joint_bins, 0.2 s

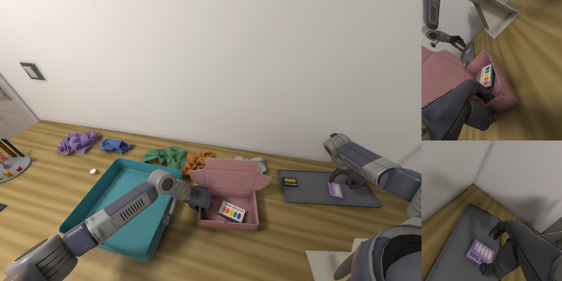R joints 67 75 -106 52 52 -81 115, 416 -638 62, 0 0 -100, -46 -89 -1, 61, tips 15 9 124, 24 84 125, 7 85 126, -10 40 66, -22 39 60. L joints 27 46 -85 81 73 -59 -57, 422 -36 32, 10 -2 -100, 16 99 -1, 5, tips 12 -34 123, 23 -53 125, 7 -55 125, -10 -43 56, -22 -42 51. Torso joints 632. Base. Head -10 43. Camera 115 -17 698, 71 -13 -69, -18 -98 0

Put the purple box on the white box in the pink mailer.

123 119 127 118 124 133 130 161 128 128 128 128 128 128 128 128 128 128 128 128 128 128 128 128 128 128 128 128 128 128 0 128 128 128 128 128 128 128 128 128 128 128 128 128 128 128 128 128 128 128 128 128
